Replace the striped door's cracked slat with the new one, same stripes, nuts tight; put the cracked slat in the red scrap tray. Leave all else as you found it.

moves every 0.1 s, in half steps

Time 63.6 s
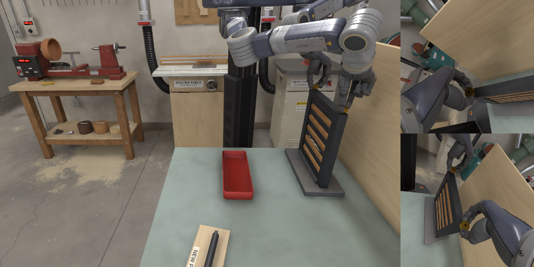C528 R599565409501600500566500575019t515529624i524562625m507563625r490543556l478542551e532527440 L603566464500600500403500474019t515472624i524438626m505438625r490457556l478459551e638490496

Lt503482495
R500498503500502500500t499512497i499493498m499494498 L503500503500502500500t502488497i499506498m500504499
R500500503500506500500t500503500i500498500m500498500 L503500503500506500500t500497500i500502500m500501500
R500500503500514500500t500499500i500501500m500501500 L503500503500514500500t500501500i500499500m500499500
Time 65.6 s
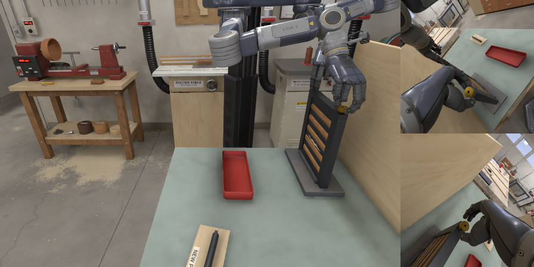C528 R599566409500600500516500401032t515523624i524570625m507570625r490541566l479539559e517528442 L603566464501600501542499591032t515477625i524430626m506430625r490460566l479461559e683498522

R498500501500564500500 L498498501498562501500
R498498501500550500500 L498498501498550501500
R498498504501530502500 L500500503500530500500
L500500503
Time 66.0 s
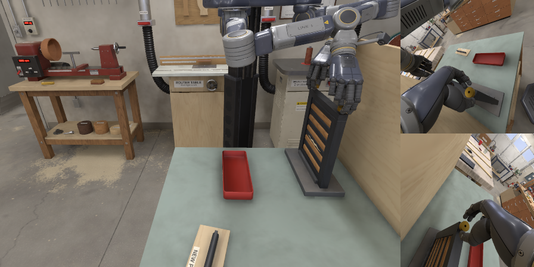C528 R599566409500600500478500402032t515523624i524570625m507570625r490541566l479539559e527528440 L603566464500600500572500569032t515477625i524430626m506430625r490459566l479461559e686505525

hold
hold
hold
Rt500502500i500498500m500497500 Lt500496500i500504500m500502500
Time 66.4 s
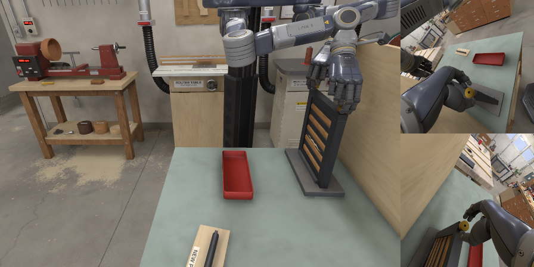C528 R599565409500600500479500402032t515523624i524570625m507570625r490541566l479539559e527528440 L603565464500600500572500569032t515477625i524430626m506430625r490459566l479461559e686505525

Rt500504500i500495500m500495500 Lt500494500i500507500m500505500
R500498503499500498500m500495500 Lt500494500
Rt500499500i500495500m500494500 Lt500500499i500507499m500505500
Ri500495500m500494500 Li500507499m500505500
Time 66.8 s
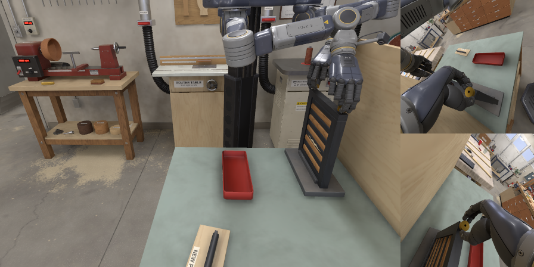C528 R599565409500600500479500402024t515525624i524564625m507564626r490541566l479539559e527528440 L603565464500600500572500569023t515475625i524437626m506436625r490459566l479461559e687505525

Ri500495500m500494500 Li500502499m500505500
Ri500495500m500500499 Li499500500m500505500
R501500504500496500500t500501500i500499500m499498499 L500498503500498500500t500494499i499502499m500501499
R501500504500482500500t500509499i499497499m499495498r500500499l500500499e483496501 L501498504499482498500t501486497i499506498m500503498r500500497l500500498
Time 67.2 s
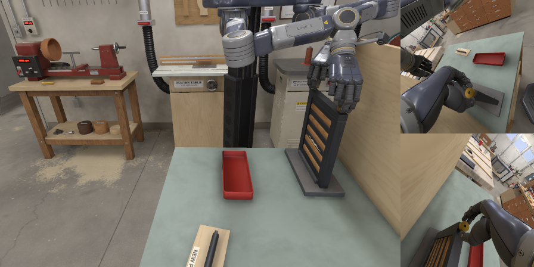C528 R599566409500600500481500402023t515523624i524562626m506562625r490541566l479539559e527528440 L603566464500600500571500571022t515475624i524439625m506438625r490459566l479461559e686505525

R501498504500464500500t501515497i499494498m499492498r500500497l500500497 L501500504499464498500l501500497
R500498503500446500500t501512498m500494498l501500497 L498500504500446500500t501487497i499507498m499506497r500500497e490492488
R500498503500432500500t500513497i499493497m500493497r500500497 L500500503500434500500t502487497m499507497r500500497l501499497e487526474
R500498503500424500500i499492497r500500497l501501498 L501498502500424500500t503486497i498508498
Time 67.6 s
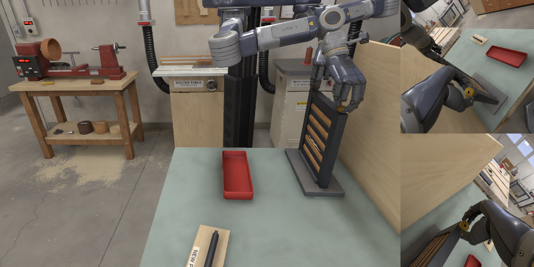C528 R599566409500600500525500403020t516526624i524561625m506560625r491541563l479539556e517528442 L603566464500600500535500594020t514473624i524439625m506438625r490460562l479460555e684503522

R501498504500418500500t500514496m500492497l500500498e440510518 L501498502500416500500t503484496i498508498m500508497r500500497l500500498
R501498504499414498500t500516495i498491497m500492496r499500497l500500498 L500498503500412500500t503483495i498509497m500509496r500500497l500500498
R500498503499414498500t500518495i498490497m500491496r499500497l500500498 L501498504500412500500t502482495l500500498
R498498504500414500500l500501498 L503500503500412500500t503481494i498510496r500499497l500499498e428492440
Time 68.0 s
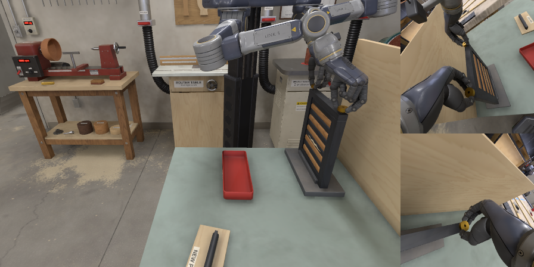C528 R599566409500600500578500437019t516527624i524562625m507560625r490540560l479540554e506531445 L603566464500600500471500596019t514473624i524440625m506438625r490460559l479460553e673502510

R498498504500412500500r500501497l500501498 L503500503500412500500t503481495i498510497l500499498e422486445
R498498504500412500500l500501498 L502498506502412499500e423490452
R500498503500412500500 L502498506502412499500r500499499l500499499e423482462
R498498504500412500500 L502500506502412499500e425466473
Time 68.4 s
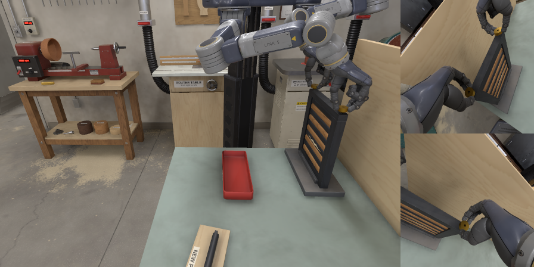C528 R599566409500600500600500498019t516527624i524562626m507560625r490541557l478541551e508533445 L603566464500600501418499558019t515473624i523439626m506438625r490458557l478459551e656498499

R498498504500412500500m499490496r500501499l500501499 L502500506499412498500e431468481
R498498504501412502500 L502500506500414500500r499499499e437476486
R498498504501412502500 L502500506500414500500e446480490
R498498504500424500500 L501498504500424500500e457486494
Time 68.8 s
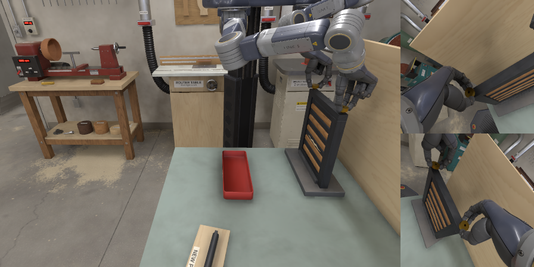C528 R599565409501600500585499553019t516527624i524562626m506560625r490542556l478542551e523530441 L604565464500600500400500503019t515473624i523440626m506438625r490458556l478458551e642492496

R498498504498442501500 L501498504500442500500e468486498
R498498504500464503500 L501498504500466500500e480488501
L501498504500486500500
R498498504500496503500
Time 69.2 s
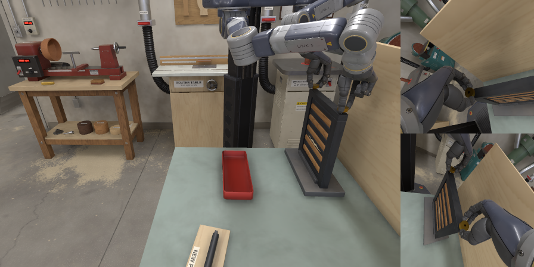C528 R599565409501600500566499575019t516527624i524562626m506560625r490542556l478542551e532527440 L604565464500600500403500474019t515473624i523440626m506438625r489457556l478458551e637490496

Rt498516495i498489496r500501499
Lt502482495m499508497
R498498504501504502500t499508498i499495498m500495498 L501500504500504500500t501491498i499505499m500504499
R497498503501508502500t501500500i500501500m500501500r500499501 L501500504501508502500t500501500i500499500m501500500
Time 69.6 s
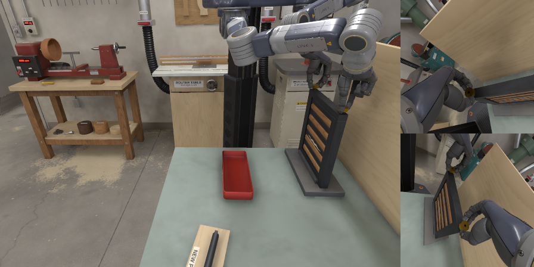C528 R599565409501600501566499575019t516527624i524562625m506560625r490543556l478542551e531527440 L604565464500600500403500475019t515474624i523439626m506438625r489457556l478458551e638490496

R497498503500520503500t501499500i500502500m500502500 L501500504501520502500t500502500i500498500m500498500
R500498503500534503500t501497500i500503500m500502500 L500500503500534500500t500502500i500497500m500497500
R500500503500552500500t501496500i500503500m500503500 L500500503500552500500t500503500i500496500m500496500
R500500503500572500500t500495500i500507500m500508499r500499502l500499502 L500498503500570500500t500504500i500492500m500494500r500501502l500501502e534492511
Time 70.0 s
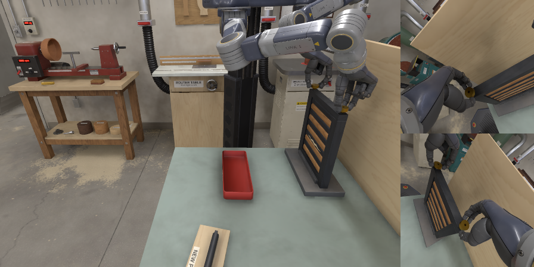C528 R599566409500600500583500556026t516524624i524565626m506564626r490542557l478542551e524530441 L604566464500600501400500500026t515477624i524436626m506435625r489457556l478458551e640488497

R500498503500582500500t499498500i500505500l501498505 L501498502498582501500t500502500m500495500r500501504l501502503
R501496504500584500500t499501500r500499506l500499504e433512518 L501498502498584501500t500499500r501503505l501502506e558504518
R501498504500586500500m500501500r500499504l501498503 L500498503500584500500m500498500r500501506
R503498503500586500500l500499504 L500500503500586500500e573520523
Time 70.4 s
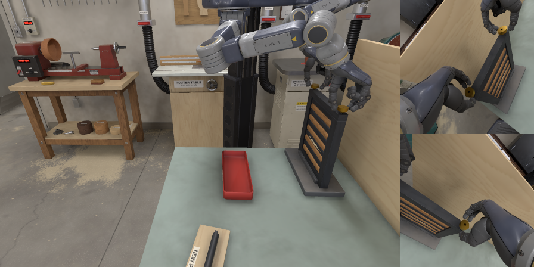C528 R599566409499600500599501488033t516523624i524570626m506571625r490540562l479539556e509533445 L603565464500600501425500566033t515477624i524429626m506430625r490460563l479461557e651488501

R503498503502586499500r500500502l501499504 L500500503498586501500r500499503l500500502e582532529
R501498502502586499500 L501500502498584501500r500500502l500500502e587536538
R501498502502586499500r500500502 L501498502500584500500r500500502
R501498504500586500500r500500502l500500501 L500498503500586500500
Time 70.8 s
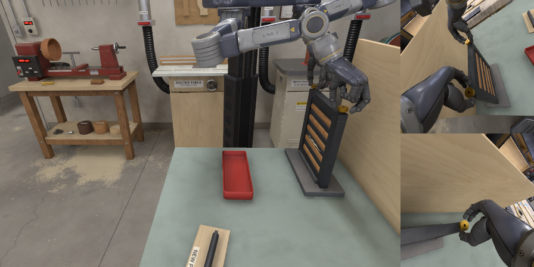C528 R599566409500600501572500431032t516523624i524570626m506571625r490540564l479539559e504529446 L603565464501600501480499598032t515477624i524429626m506429625r490460565l478461559e669494509

R501498504500586500500r500500502 L498498504498586501500e570512562
R501498502500586500500 L498500504498586501500
R501498502500582500500 L500500503500582500500
R498498501500578500500e567488482 L501500502501574502500e535522536
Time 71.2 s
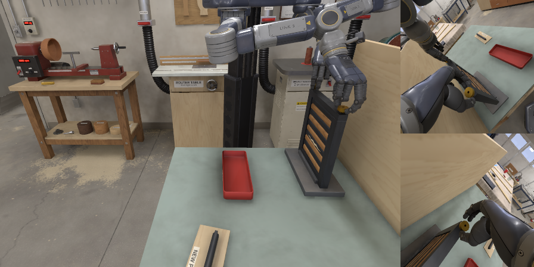C528 R599565409500600500518500402032t516523624i524570626m506571625r490540566l479539560e514526442 L603565464501600500541499591032t515477624i524429626m506429625r490460566l478461559e682497521

R498500501500570500500 L500500500501568502500
R500500503500558500500 L498498501498558501500
R498500504500542500500 L497498503498542501500
R497498503500522500500 L500500503500522500500
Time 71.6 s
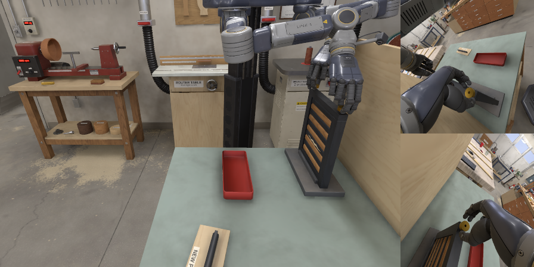C528 R599565409501600499480499402032t516523624i524570626m506571625r490540566l479539560e526525440 L603565464500600500572500570033t515477624i524429626m506429625r490460566l478461559e686504525

hold
hold
hold
hold
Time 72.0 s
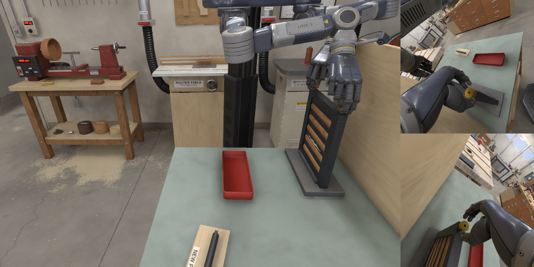C528 R599565409501600500479500402032t516523624i524570626m506571625r490540566l479539560e526525440 L603565464500600500572500569033t515477624i524429626m506429625r490460566l478461559e687505525

R503500503501500502500t499504500i500494500m500496500e504494499 Lt500495500i500506500m500505500
Re504494499
Rt500504500i500494500m500495500 Lt500495500i500507500m500505500
Rt500499500i500494500m500495500 Lt500501500i500507500m500505500
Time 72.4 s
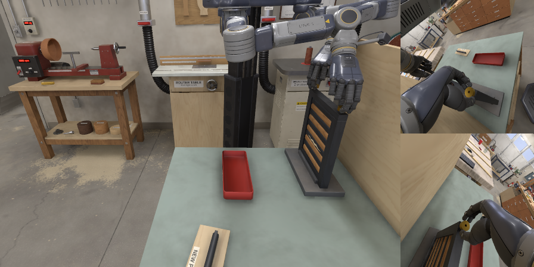C528 R599565409500600500479500402024t515526624i524564626m506566625r490540566l479539560e527525440 L603565464500600500572500569024t515474625i524436626m506435625r490460566l478461559e687505525

Ri500494500 Li500507500m500505500
Ri500496500m500495500 Li500502499m500505500
Ri499500499m500495500 L500500503499500498500m500505500
R500498503500498500500m500495500 L501500504499498498500m500503500
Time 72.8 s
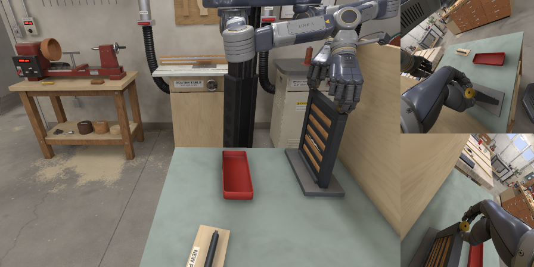C528 R599566408500600500479500402023t515524624i524561625m506562626r490540566l479539560e527525440 L603565464500600500572500569023t515477625i524438625m507439626r490460566l478461559e686505525

R499496506500484500500t501508499i499494499m500498499l500500499 L501498504500486500500t500490498i499507499m500503498e494478499
R499496506500470500500t501515497i499491498m500496497r500500497l501500497 L501496504500470500500t501484497i499510498m499505497r500500497l501500497
R501496504500452500500t501513497 L501496504500452500500t501482495i498511497m499508496
R501496504500438500500t500514496i498491497m500494497l501501497e444504510 L501498504500438500500t503482495i498512496m499509496r500500497
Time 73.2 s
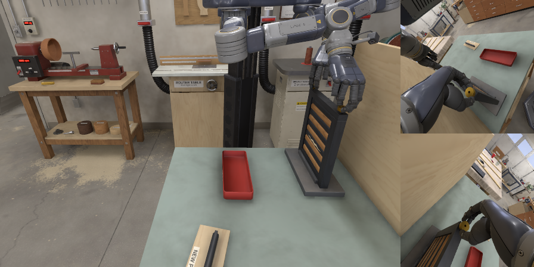C528 R599565409499600501507501400020t516526624i524560626m506562625r491540563l479539557e521525440 L603565464500600500551500586019t514474624i524439626m506439625r490460563l479460557e684498524

R500496503499432498500t500515496i498490497m499493497r500500497l501500497 L498498504500430500500t503480494i497513495m500510495r500500497l501499498
R500494503499430498500t501517495i498489496m499492496e443506515 L500496503500428500500l501499498
R500494503500430500500t501519494i498488496m499491496r500500497l500500498 L500496503500430500500r500500497l500500498
R500494503500430500500r499500497l500500498 L501496504500430500500t504481495r500499497l500500498
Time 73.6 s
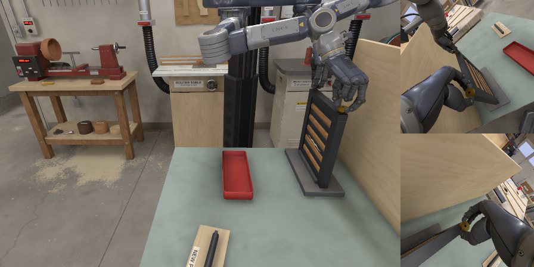C528 R599565409499600501556501417019t516527624i524560626m506561625r491540560l479539554e509527443 L603565464500600500501500600019t514474624i524440626m507440625r490460560l479460554e677492517

R500494503499430498500 L501496504500430500500e444488453
R500494503499430498500r500501498l500501498 L501496504500430500500r500499497l500499498
R498494501499430498500 L499496506500430500500
R498494501499432498500e506510501 L499496506500430500500e439502459
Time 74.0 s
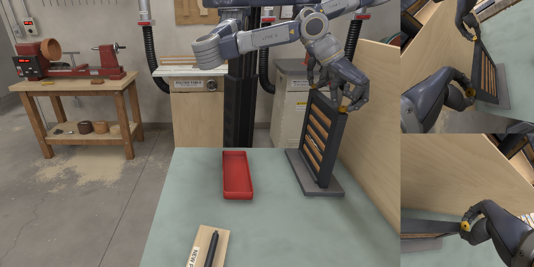C528 R599565409500600500590500457019t516527624i524560626m506561625r491541558l479540552e504531446 L604565464500600500450500587019t514474624i524439626m507440625r490459557l478459552e665492507

R500494503500432500500t500518495r499501499l500501499 L501496504500430500500t504480494i498513496m499509496r500499499l500499499
R500494503500430500500 L500496503502430499500
R500496503500430500500 L498496504502430499500e448514470
R500496503500430500500t499518495m500492497r500501499l500501499 L501496504500430500500
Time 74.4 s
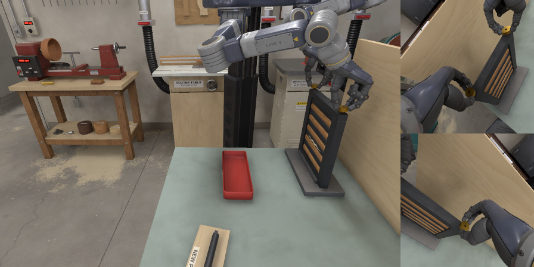C528 R599565409500600500600500501019t516527624i524560626m506561625r490541557l478541551e509533444 L604565464500600501417500555019t514474624i524439626m506440625r490458556l478458551e652494499

R500494503500430500500 L501496504500430500500e455502482
R500496503500430500500 L500498503500430500500e454488488
R500496503498430501500 L500496503500430500500e455480492
R500496503498432501500 L501496504500434500500e461482496
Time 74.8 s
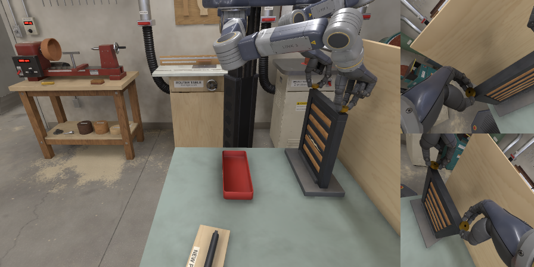C528 R599565410500600500586500551019t516527624i524560626m506561625r490542556l478542550e521530441 L604565465500600501400500505019t515474624i524439626m506440625r490458556l478458551e643492496

R500496503500444500500 L500496503500446500500e470486498
R500494503501460502500 L501496502500460500500
R500494503500478503500 L501494502498478501500
R500492503
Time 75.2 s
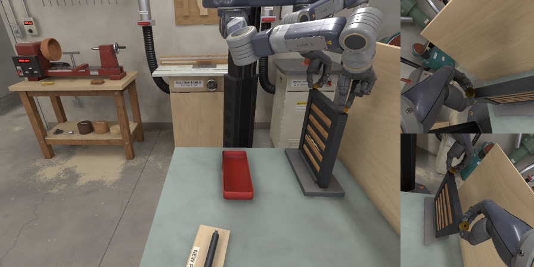C528 R599565410500600500566500575019t516527624i524560626m506561625r490542556l478542550e531526440 L604565465500600500403500474019t514474624i524439626m506440625r490458556l478458551e638491495

L501492502
hold
hold
R500496503500504500500t499514496i498490496m500494497r500501500 L501498502500506500500t503485496i498510496m500507497
R501500502500512500500t500505499i499497499m500498499 L501502502500512500500t501495499i499503499m500502499
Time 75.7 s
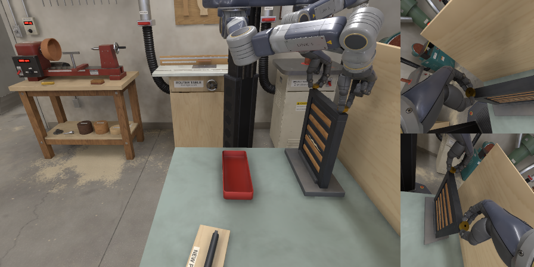C528 R599565410500600500566500575019t515527624i524560626m506562625r490542556l478542550e531526440 L604565465500600500403500476019t515474624i524439626m506440625r490458556l478458551e639491495

R501500502500526500500t500499500i500501500m500501500r500499500 L501502502500526500500t500501500i500499500m500499500e504490505
R501500502501540502500t500498500i500502500m500502500r500499500 L500500500500540500500t499502500i500498500m500498500
R500500500501562502500t500497500i500503500m500503500e441518509 L500500500500560500500t499503500i500497500m500496500
R500500500500578500500t501496500i500504500m500504500 L501502502501578502500t500504500i500496500m500496500e538488515
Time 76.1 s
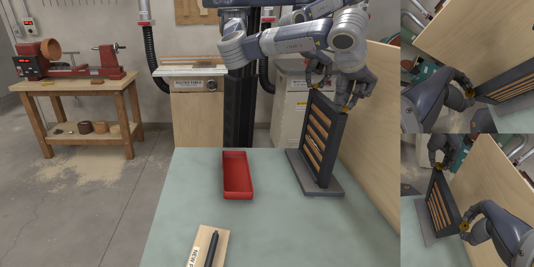C528 R599565409500600500586500551024t515524624i524564626m506564625r490542556l478542550e522530441 L604565464501600500400501505024t514476624i524437626m506437625r490458556l478458551e640488497

R500498503500586500500t500496500i499509499m500506500r500500503l501498502 L500500503501586502500t500504500i500491500m500491500r500500503l501502502e552496517
R501498504500586500500t500499500i499508499r500499504l501498505 L498498504500586500500t501500500i500493499m500493500r500501504l500501502
R501496504500586500500t500501500i500504500r500499508 L501498504498586501500i500496499m500496500r500502507l500502505e570512523
R501498504500586500500l499501504 L501500504498586501500i500500499e584536525
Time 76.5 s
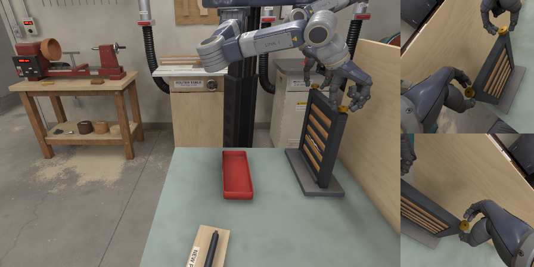C528 R599566409499600500600501498034t515522624i524572625m506570626r490541560l479540554e507532445 L603565464501600501419500559034t515479624i524429626m506429625r490459559l478459553e653488501

R503498503502586499500i500498500l500499504 L501500502498584501500t500499500r500501505
R503498503502586499500r500500502l500499504 L501498502500584500500r500500502l501500502
R501498502500588500500l501499503e508468491 L500498503500586500500r500500502
R500498503500588500500r500500501 L498498504500586500500l500500502
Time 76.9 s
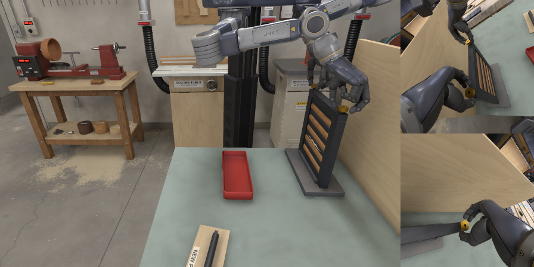C528 R599566409499600500573501431033t516523624i524570625m506570626r490541565l478539559e505527445 L603565464501600500479500598032t515477624i524430625m506429625r490460565l479461557e670492511

R500498503500586500500 L498498504500586500500l500500502e565514558
R501498502500586500500 L500500503501584502500
R501498502500580500500e566484480 L501500502500578503500e545518546
R501498502500574500500 L501500502498572501500
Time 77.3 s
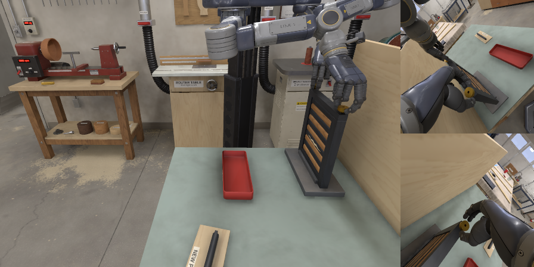C528 R599565409500600500518500402033t516523624i524570625m506570626r490541566l479539560e516523441 L603565464501600500540499592032t515477624i524430625m506429625r490460566l479461559e682495522

R498498501500564500500 L500500503498564501500
R497500503500554500500 L498498501498554501500
R498500504500536500500e537496495 L498498501500536500500
R500498503500516500500 L497500503500516500500
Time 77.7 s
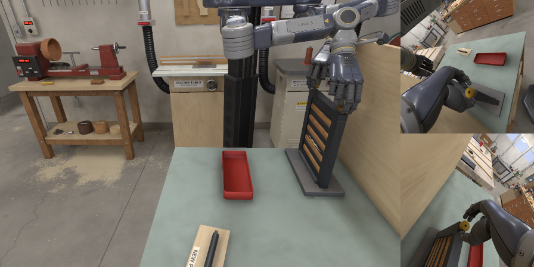C528 R599565409500600500479500402033t516523624i524570625m506570626r490541566l479539560e526522440 L603565464500600500572500569032t515477624i524430625m506429625r490460566l479461559e686503525

L498500504
hold
hold
hold
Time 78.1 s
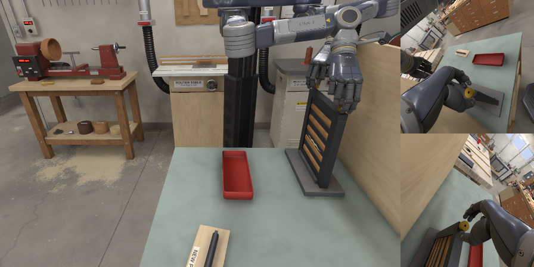C528 R599565409500600500477500403033t516523624i524570625m506570626r490541566l479539560e527522439 L603565464500600499573500568032t515477624i524430625m506429625r490460566l479461559e686503525

Rt499504500i500496500m500495500 Lt500495500i500503500m500504500
R500500503i500495500 L500500500502500499500i500504500m500505500
Rt500504500i500495500m500494500 Lt500495500m500505500
Rt500504500i500495500m500494500 Lt500500499i500504500m500505500
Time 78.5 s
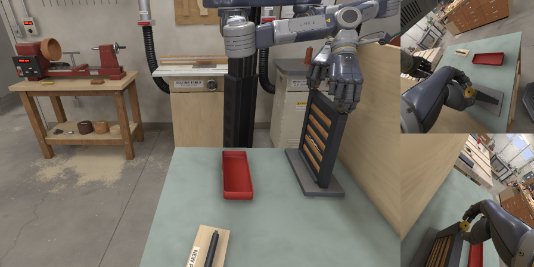C528 R599565409500600500477500403025t515526624i524566625m506565626r490541566l479539560e527522439 L603565464500600500573500568025t515474625i524433625m506434625r490460566l479461559e686503525

Rt500499500i500495500m500494500 Lt500500499i500504500m500505500
Ri500495500m500499499 Li500504500m500505500
Rt500502500i500499500m500498499 Lt500501500i500504500m500505500
R500500503500498500500t501511498i499497499m500495498r500500499l500500499 L500498503500498500500i500504500m500500499
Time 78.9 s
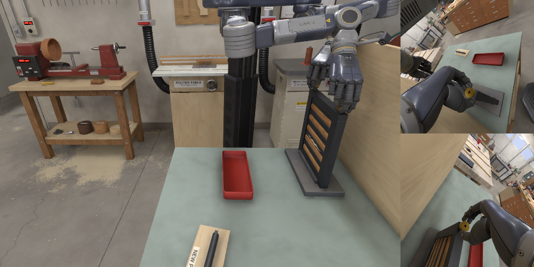C528 R599565409500600500477500403022t515526625i524562626m506563626r490541566l479539560e527522439 L603565464500600500573500568022t515476624i524438625m506439626r490460566l479461559e686503525

R499498506500486500500t501517496i499495498m500492497r500500497l500500497 L501496504500486500500t500499500i499500500m500501499e496480501
R500496503500470500500l501500497 L501496504500470500500t500491498i499502499m500504498r500500499l500500499
R500496503500450500500t501515496i499493498m500491497r500500497 L500498503499452498500t501485497i498506498m500508498r500500497l500500497
R500496503500436500500t500515496r500500497l501501498e444502510 L498498504499438498500t501489498i499506498m500507498l501500497
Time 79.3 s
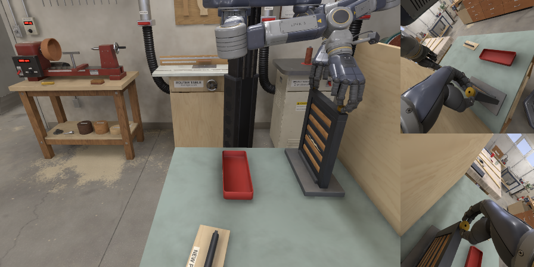C528 R599565409499600500506501400019t516528624i524562625m507563626r490541562l479539557e521522440 L603565464501600500552499585019t514473624i523438625m506439625r490460564l478461557e684496524

R498494501500432500500t500517495l500500498 L498498504500430500500t502488497i499506498m500507497r500500497
R500494503499430498500t500519494i499492497m499490496r500500497l500500498 L500498503501428502500t502487497i499507498m499508497r500500497l501499498e473504463
R500494503499430498500t500521493i499491497m499489495r500500497l500500498 L500496503500428500500t503485496i499507498m499509496l500500498
R500494503500430500500l500501498e459514515 L500498503500428500500t503483495i499508497r500500497l500500498
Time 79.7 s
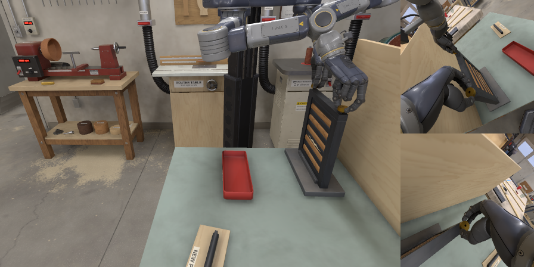C528 R599565409499600500555501417018t516528624i524561625m506563626r490540559l479540554e508524443 L603565464501600501502499600019t515473624i523438625m506440625r491460561l479460555e677493517

R500494503500430500500r500501497l500501498 L500498503500430500500t503482495m500509496r500500497l500500498
R500498503499430498500l500501498 L500498503500430500500t503480494i499510497m500511495l500499498
R500500503499430498500e494518505 L500498503500428500500r500499498l500499498
R500500503500430500500t499520494r499501499l500501499 L500498503500428500500e438502458
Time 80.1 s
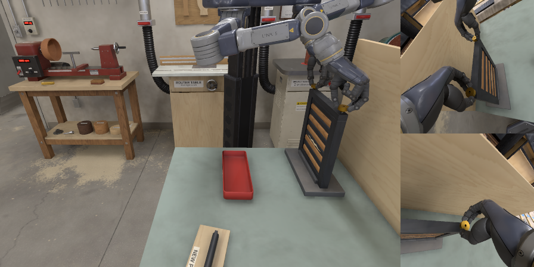C528 R599565409500600500590500456018t516529624i524561625m506563626r491541557l479541551e504528446 L604565464500600500451500587018t514473624i524439625m507440625r491460558l479459552e665493507

R500498503498430501500 L500498503500428500500
R500498503498430501500 L500498503500430500500r499499499l500499499e441500468
R500500503500428500500 L500500503503430500500e445500473
R501500504500428500500 L500498503503428500500
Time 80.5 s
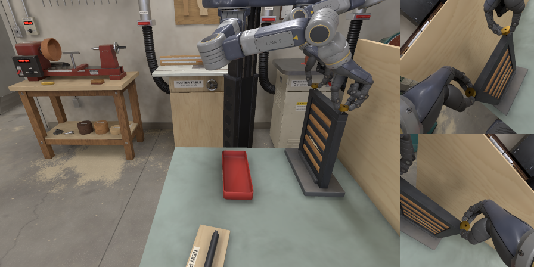C528 R599565409500600500600500507018t515528624i524561625m506563626r490542556l478541551e509531444 L604565464500600500414500550018t515473624i524439625m507440625r490459557l478458551e653493500

R501500504497430500500 L500500503501428502500m499510496r500499499e455508480
R500498503497430500500 L500500503500430500500e453492486
R500498503498430501500 L500500503500430500500e454486491
R501498504500432500500 L500500503501432502500e459484494
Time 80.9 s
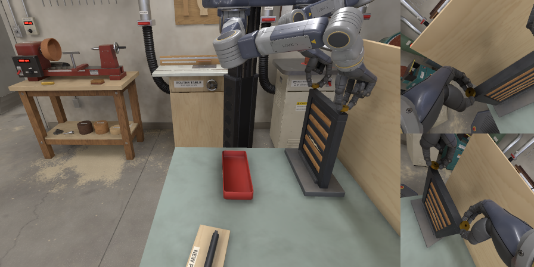C528 R599565409500600500583500557018t515528624i524561625m506563626r490542556l478541551e521529441 L604565464500600500400500500018t515473624i524439625m506440625r490458556l478458551e643492496

R501498504500444500500 L501500502501442502500e472490497
R500498503498460501500t501517495i498494498m500490496r500501499 L501500502501458502500e480494498
R500496503498478501500t500514496i498495498m500491496 L501496502501478502500
Le493488503
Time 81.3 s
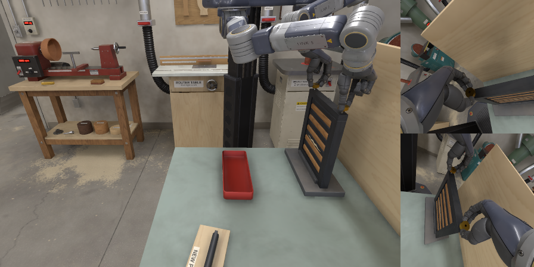C528 R599564409500600500566500576019t515528624i524561625m507563626r490543556l478542551e531525440 L604564464500600500403500475018t515473624i524439625m506441625r490458556l478458551e638490496

L501496502
Rm499491497
hold
R503498503
